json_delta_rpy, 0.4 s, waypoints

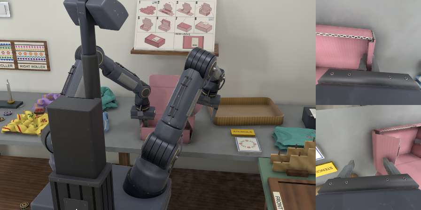R 476 -309 113, 15 22 -97, -6 98 21, 84. L 460 -34 25, 17 1 -99, -6 100 0, 9. Base. Camera -1016 -443 801, 90 21 -39, 22 -98 -1

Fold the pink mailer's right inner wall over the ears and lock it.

{"right": {"position": {"x": -1.5, "y": 35.7, "z": -25.4}, "rotation": {"roll": 11.9, "pitch": 0.9, "yaw": 0.0}, "grip": 0.66}, "left": {"position": {"x": -0.4, "y": 0.2, "z": -3.4}, "rotation": {"roll": -0.1, "pitch": 0.7, "yaw": -0.2}, "grip": 0.00}, "base": {"forward": 0.1, "left": -0.1, "turn_left": 0.0}}
